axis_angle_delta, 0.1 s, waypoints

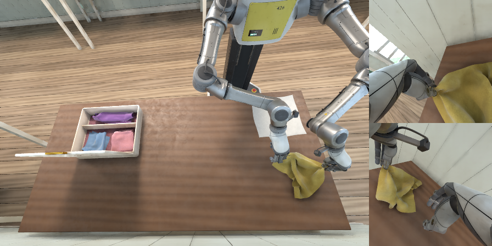R 741 -21 122, 0 0 -100, 99 14 0, 38, tips 14 24 134, 25 78 135, 7 78 135, -11 79 132. L 811 220 71, 0 0 -100, -70 -71 0, 0, tips 17 -42 136, 25 -55 136, 5 -52 136, -11 -52 132. Base. Camera 996 -382 999, -44 -7 -89, 2 100 -9

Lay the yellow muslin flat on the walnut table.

right position: 0.0 0.0 0.0; rotation: 0.09 0.30 0.95 0.5; gripper: 3.8; thumb: 0.0 0.0 0.0; index: 0.0 0.0 0.0; middle: 0.0 0.1 0.0; ring: 0.0 0.0 0.0
left position: -2.6 2.3 0.8; rotation: -0.22 0.98 -0.01 0.5; thumb: 0.3 -2.6 -1.1; index: -0.3 1.4 -0.6; middle: 0.0 0.8 -0.4; ring: 0.0 -0.1 0.0
base: 0.0 -0.1 0.0
